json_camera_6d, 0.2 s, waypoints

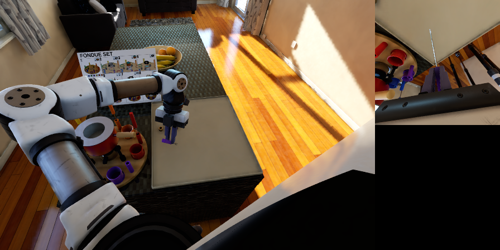R -66 55 653, -12 89 45, 95 23 -22, 12. Base. Camera 1435, 0 -65 -76
{"arm": {"position": [-0.066, 0.055, 0.653], "rotation": [0.296, -0.402, 0.866, 0.948, 0.234, -0.216], "gripper": 0.012}, "base": [0.000, 0.000, 0.000]}

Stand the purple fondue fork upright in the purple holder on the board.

{"arm": {"position": [-0.088, 0.056, 0.640], "rotation": [0.408, -0.293, 0.864, 0.889, 0.343, -0.303], "gripper": 0.000}, "base": [0.000, 0.000, 0.000]}
